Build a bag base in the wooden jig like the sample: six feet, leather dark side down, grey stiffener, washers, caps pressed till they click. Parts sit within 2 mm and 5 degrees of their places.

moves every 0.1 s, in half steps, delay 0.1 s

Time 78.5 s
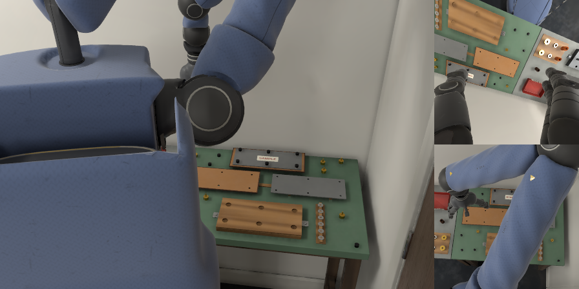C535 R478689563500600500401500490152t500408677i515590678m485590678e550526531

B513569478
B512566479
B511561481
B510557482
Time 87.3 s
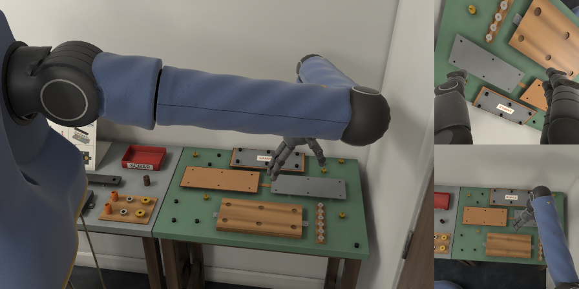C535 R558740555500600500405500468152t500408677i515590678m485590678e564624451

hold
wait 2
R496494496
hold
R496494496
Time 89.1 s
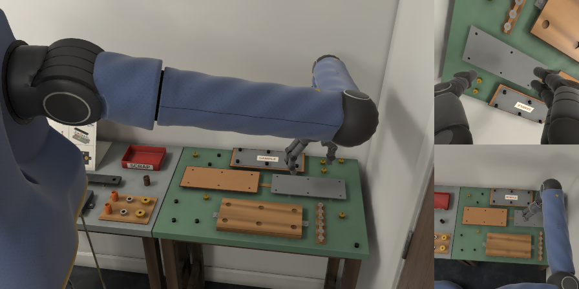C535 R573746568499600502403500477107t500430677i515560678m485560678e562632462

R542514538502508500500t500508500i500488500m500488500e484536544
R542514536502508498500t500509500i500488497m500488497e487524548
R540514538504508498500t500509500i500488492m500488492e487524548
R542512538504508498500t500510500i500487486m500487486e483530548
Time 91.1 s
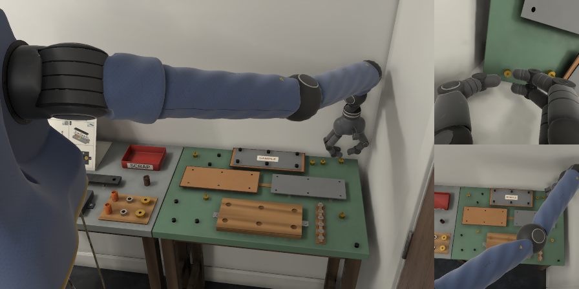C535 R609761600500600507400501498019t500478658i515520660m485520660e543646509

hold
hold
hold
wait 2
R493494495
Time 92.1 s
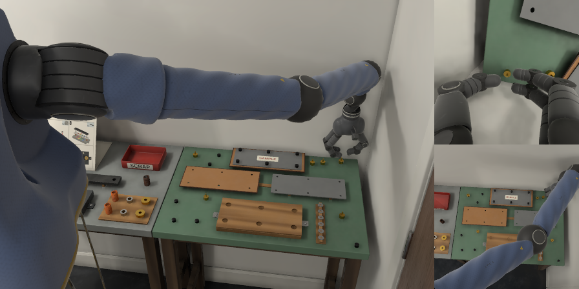C535 R608761600501600507400501498020t500478658i515520660m485520660e544646508

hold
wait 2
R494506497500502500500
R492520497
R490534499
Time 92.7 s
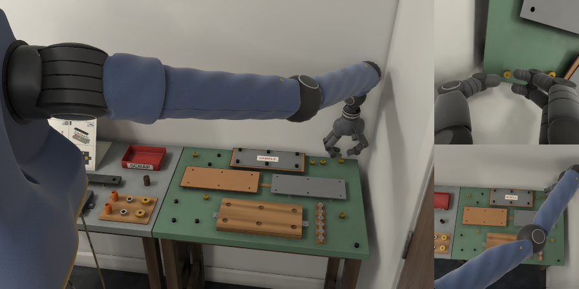C535 R608762600500600507400500499020t500478658i515520660m485520660e544647509

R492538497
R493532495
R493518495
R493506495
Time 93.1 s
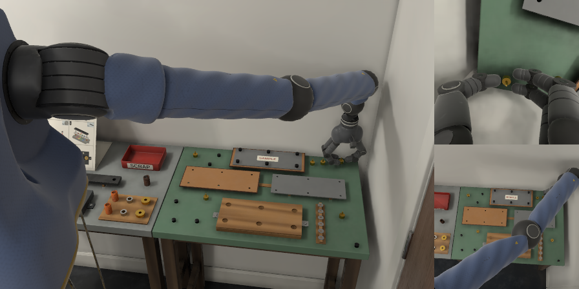C535 R608770600500600507400500499020t500478658i515520660m485520660e539649515

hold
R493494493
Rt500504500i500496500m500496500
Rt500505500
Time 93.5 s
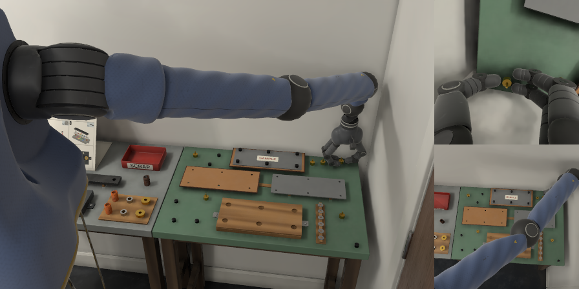C535 R608771600500600507400500499020t500478658i515520660m485520660e538650516

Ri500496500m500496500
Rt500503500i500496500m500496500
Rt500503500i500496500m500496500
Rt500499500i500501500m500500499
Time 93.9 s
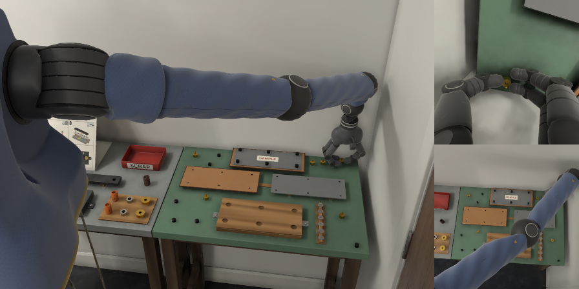C535 R608771600500600507400501499010t500483659i515515660m485516660e538650516

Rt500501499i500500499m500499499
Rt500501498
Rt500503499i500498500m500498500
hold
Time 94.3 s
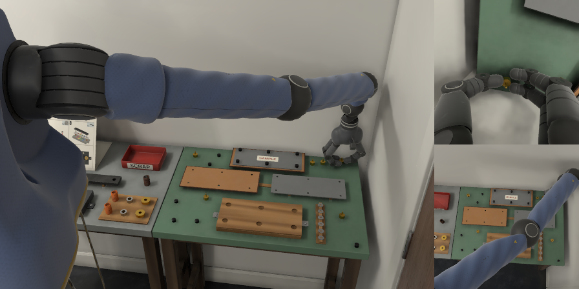C535 R608771600500600507400501499010t500483658i515515659m485516660e538650516

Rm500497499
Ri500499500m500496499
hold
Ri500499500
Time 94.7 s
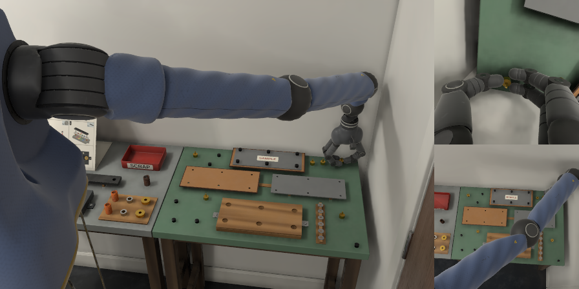C535 R608771600500600507400501499009t500483659i515513659m485516660e538650516

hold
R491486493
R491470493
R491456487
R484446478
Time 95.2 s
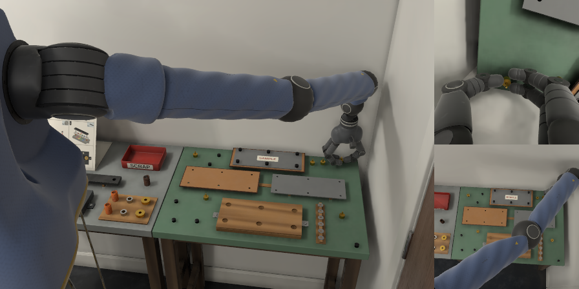C535 R608769600501600507400501499008t500483659i515512659m485516661e540649513

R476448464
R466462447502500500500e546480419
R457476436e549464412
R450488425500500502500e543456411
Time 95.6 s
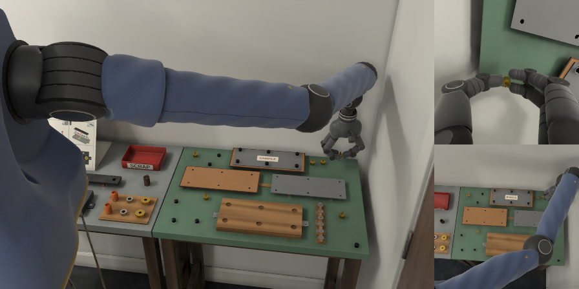C535 R604760594502600508400502499008t500483659i515512659m485516661e550646495

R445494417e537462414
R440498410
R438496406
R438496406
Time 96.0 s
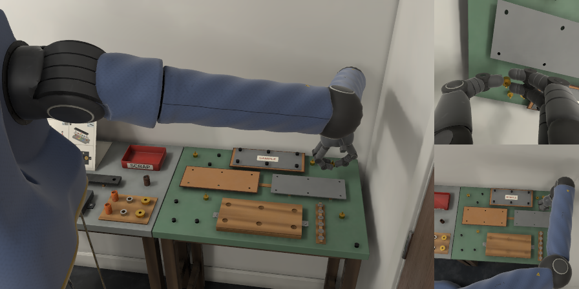C535 R591759575503600508400503499008t500483659i515512659m485516661e561632468

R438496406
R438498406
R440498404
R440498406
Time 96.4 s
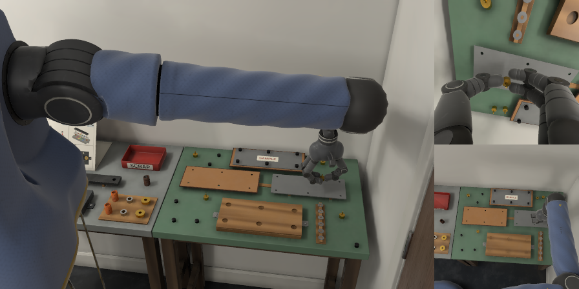C535 R580759558503600508400503500008t500483659i515512659m485516661e565620456

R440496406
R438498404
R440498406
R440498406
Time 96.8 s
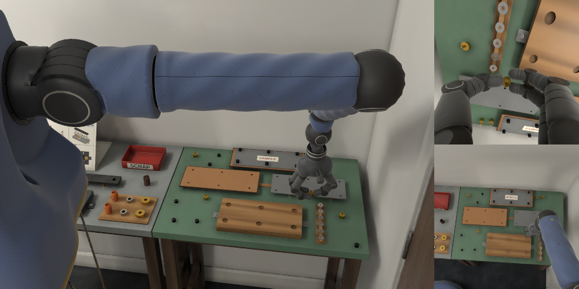C535 R568759539502600508400502500008t500483659i515512659m485516661e566601448

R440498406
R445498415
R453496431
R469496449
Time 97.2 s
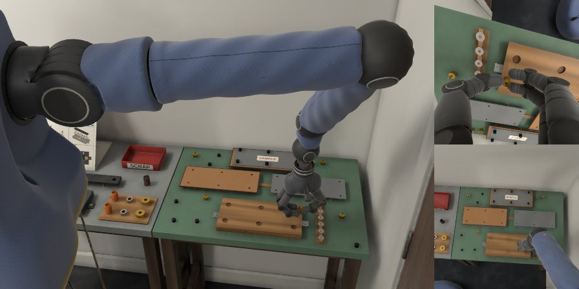C535 R554759518502600508400502500008t500483659i515512659m485516661e565585444

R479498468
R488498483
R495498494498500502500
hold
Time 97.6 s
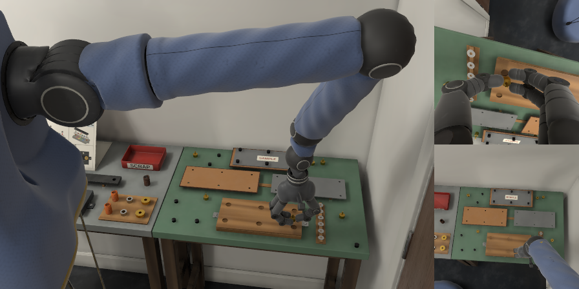C535 R551759512502600508400502499008t500483659i515512659m485516661e565582444

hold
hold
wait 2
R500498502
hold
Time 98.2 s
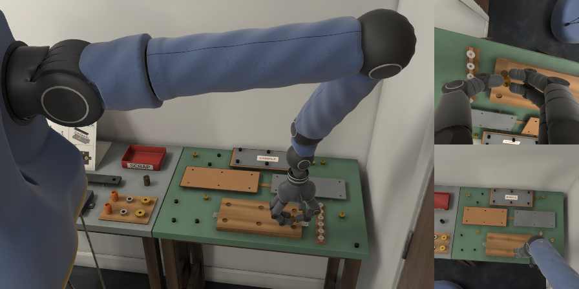C535 R551759512501600507400501500008t500483659i515512659m485516661e565583444

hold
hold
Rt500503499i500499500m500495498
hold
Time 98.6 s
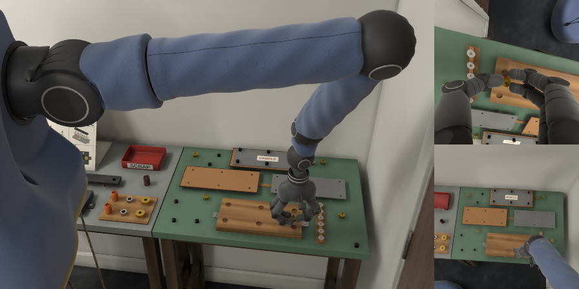C535 R551759513501600507400501500008t500483659i515512659m485516661e565583444

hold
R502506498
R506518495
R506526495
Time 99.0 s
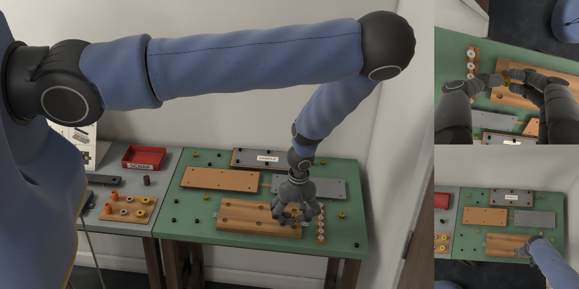C535 R552760513501600507400501500008t500483659i515511659m485515661e565584444

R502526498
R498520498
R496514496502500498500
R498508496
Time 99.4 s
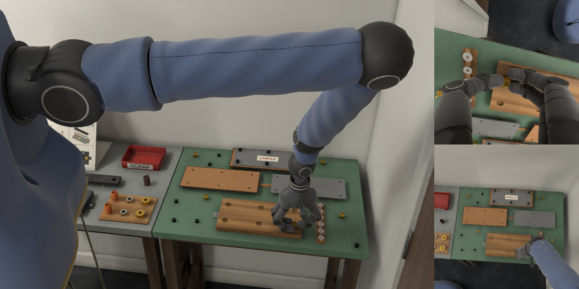C535 R552766512501600507400501499008t500483659i515511659m485516661e566589445

R498506498500500500500m500496499
Rt500501500m500499500
Rt500499500i500501500m500501500
Rt500497500i500503500m500502500
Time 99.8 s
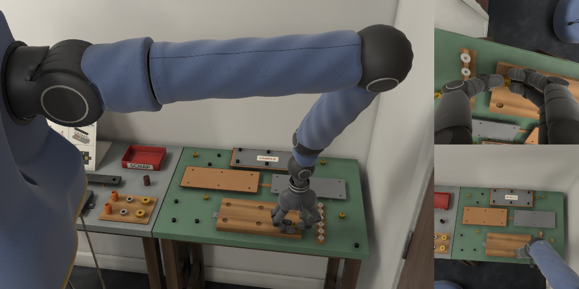C535 R552767512501600507400501499008t500483659i515511659m485516661e566590445

Rt500496500i500504500m500504500
Rt500496500i500504500m500504500
Rm500502500
Rt500497500
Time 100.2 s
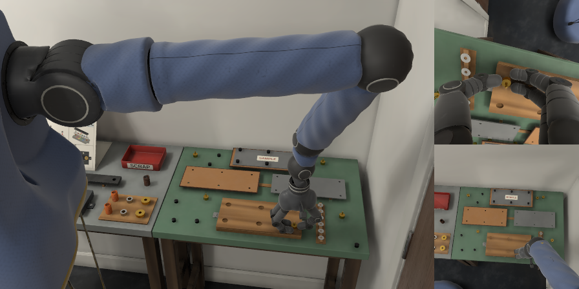C535 R552767512501600507400501499015t500479659i515515659m485519661e566590445

hold
hold
Rt500500501
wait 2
R498480498t500499500i500504501m500501500
R498464498
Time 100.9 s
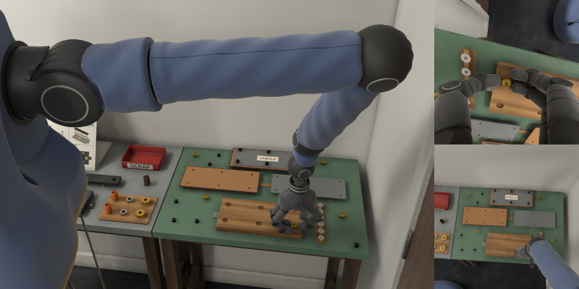C535 R552767512501600507400501499018t500478659i515516659m485520661e566590445

R498460498t500500499m500501499
R500468498
R508482501i500501500
R523492508t500501500
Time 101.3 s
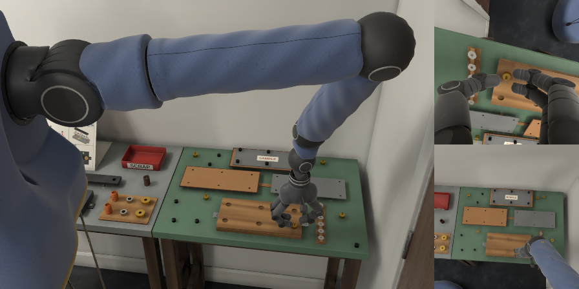C535 R553760512501600507400501499020t500477659i515520660m485520660e565584444

R548498517498500500500
R573496525496500500500
R585496529496498500500
R592496531496498500500
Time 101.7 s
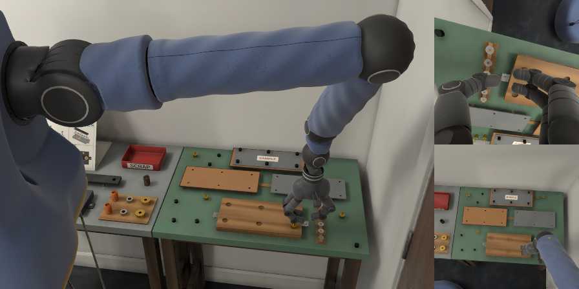C535 R567760517500600505400500499020t500478659i515520660m485521660e566587445

R594496532496500498500
R594496530496500498500
R581496528496500498500
R565496523
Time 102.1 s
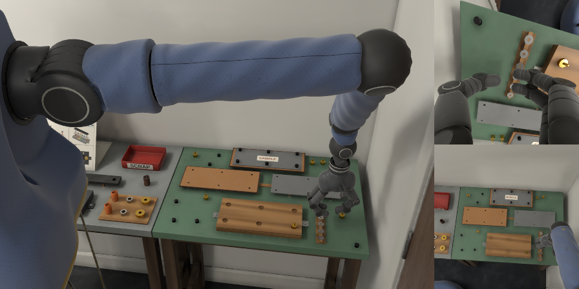C535 R586760524499600502400499499020t500478659i515520660m485521660e566595447

R544496514498500498500
R527496507
R510496503
hold
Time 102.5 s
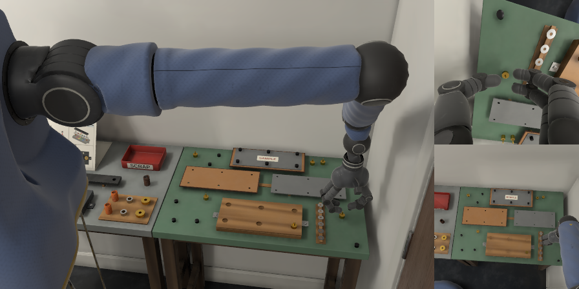C535 R593760526500600501400500499020t500478659i515520660m485521660e566599448

hold
hold
hold
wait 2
R498508500498498500500
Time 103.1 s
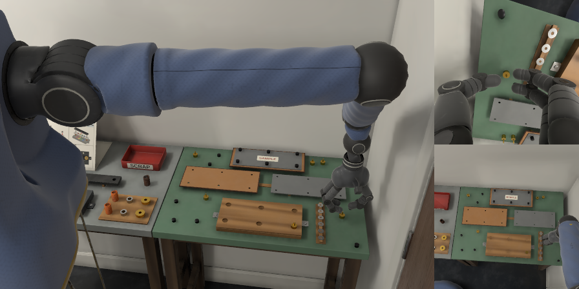C535 R593760526500600501400500499020t500478659i515520660m485521660e566599448

R498522502
R496538502
R498542500
R498536496
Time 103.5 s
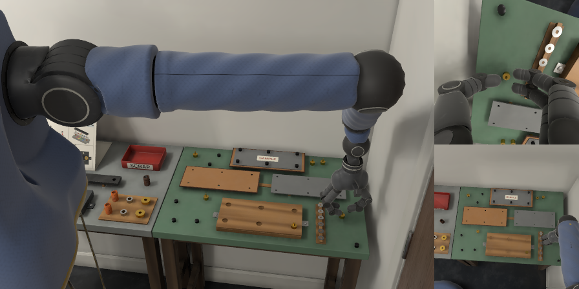C535 R593765527500600500400500498020t500478659i515520660m485521660e566605449

R500522496
R498508498
hold
hold
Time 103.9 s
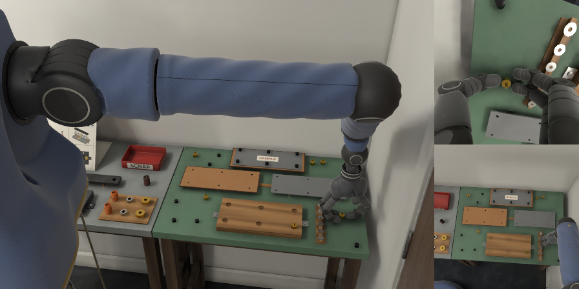C535 R593771527500600500400500498020t500478659i515520660m485521660e566610450

Rt500504500i500496500m500496500
Rt500505500i500495500m500495500
Ri500495500
Rt500504500i500495500m500495500
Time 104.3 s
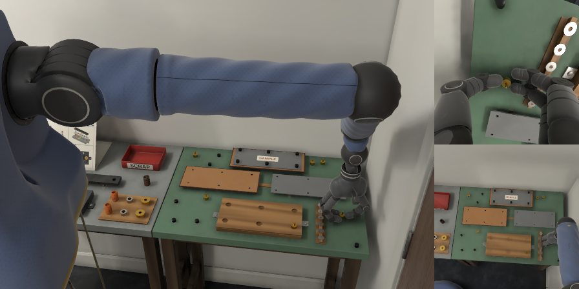C535 R593771527500600500400500498011t500482659i515516660m485517660e566610450

Rt500499500i500499500m500500501
Rt500500499i500500499m500499499
Rt500501498i500499499m500498498
Ri500499499
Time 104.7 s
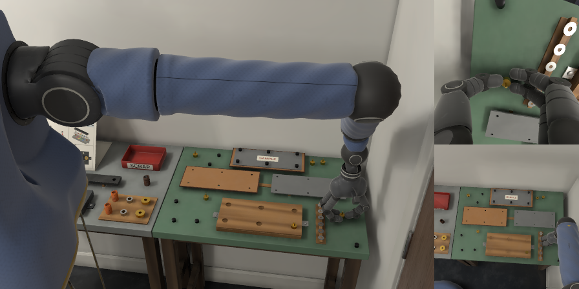C535 R593771527500600500400500498010t500482658i515514660m485516660e566610450

Rt500503499i500498499m500497499
hold
Ri500499500
R498494498i500499500
R498482498
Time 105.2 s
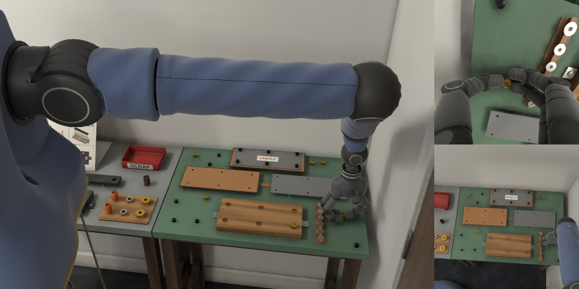C535 R593771527500600500400500498009t500483658i515513659m485516660e566610450

R496466498m500496499
R488450499500498500500
R474444501500496500500
R452454503500492500500
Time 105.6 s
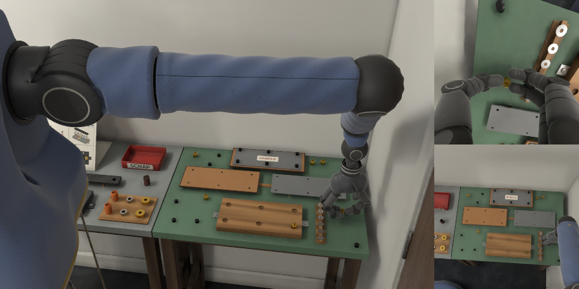C535 R593765527500600500400500497008t500483658i515512659m485516660e566605449

R430470507500488500500
R415484511500486500500
R411492511500486500500
R407498510500484502500
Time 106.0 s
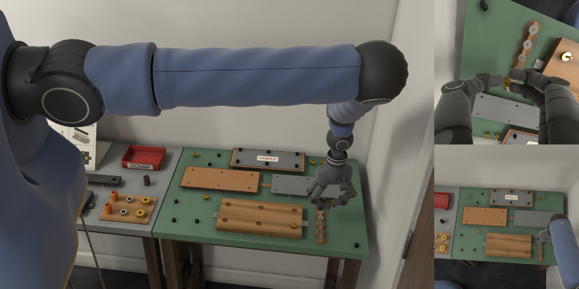C535 R580759529501600500401501489008t500483659i515512659m485516661e566599448

R408498510500484502500
R418496508500486500500
R435496509500490500500
R454496505500492502500
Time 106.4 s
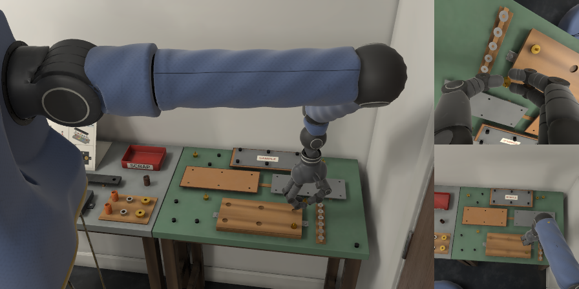C535 R560759532501600500403501478008t500483659i515512659m485516661e566601448

R470498501
R486498499500498500500
hold
hold
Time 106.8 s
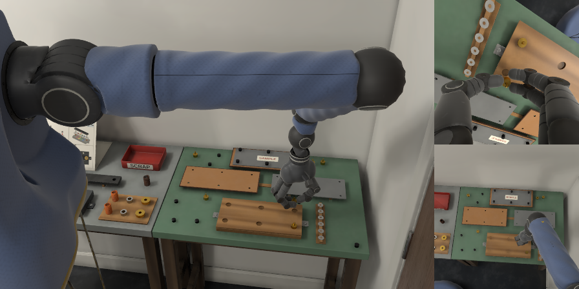C535 R555759532500600500403500475008t500483659i515512659m485516661e566603449

hold
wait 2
R501506492
R503516488i500499500m500495497
R503526490
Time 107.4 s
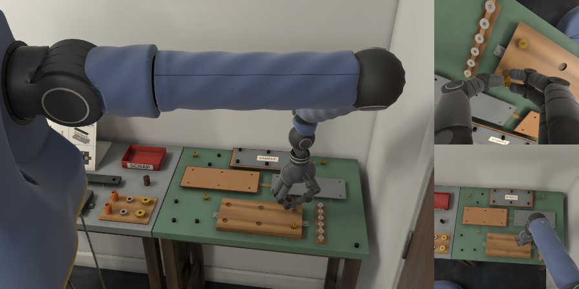C535 R555760532500600500403500475008t500483659i515512659m485516661e566603449

R500526496
R498520498
R498512498
R498508498
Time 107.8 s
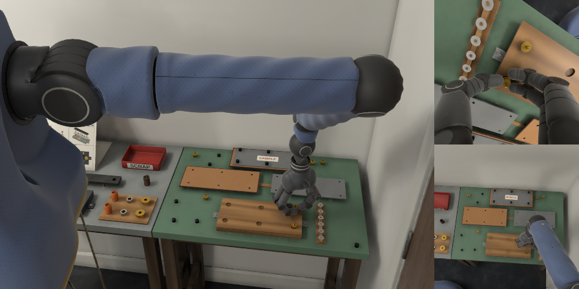C535 R556766531500600500403500475008t500483659i515511659m485516660e566606449

R498506498500500500500t500502499m500497498
R498502498t500501500m500499500
R498500498t500499500i500501500m500501500
Rt500498500i500503500m500503500
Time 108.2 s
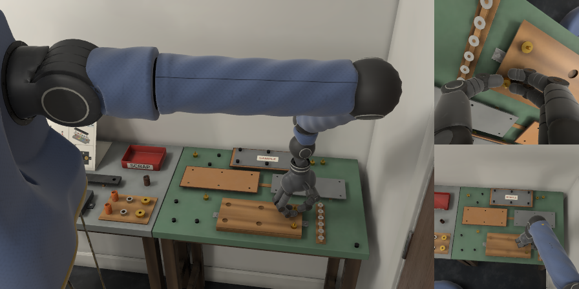C535 R555767531500600500403500475008t500483659i515511659m485516660e566608449

Rt500496500i500504500m500504500
hold
Ri500504501
Rt500500499i500504501
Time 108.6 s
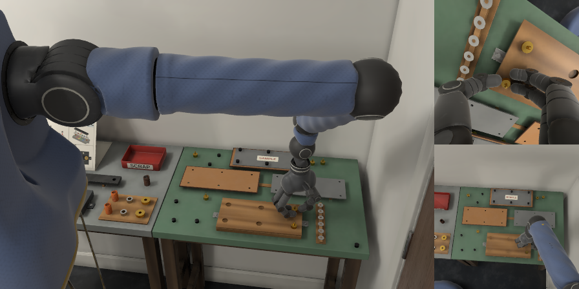C535 R555767531500600500403500475015t500479659i515515659m485519660e566608450

hold
hold
hold
R498478498t500499500i500502500m500501500
R498462498
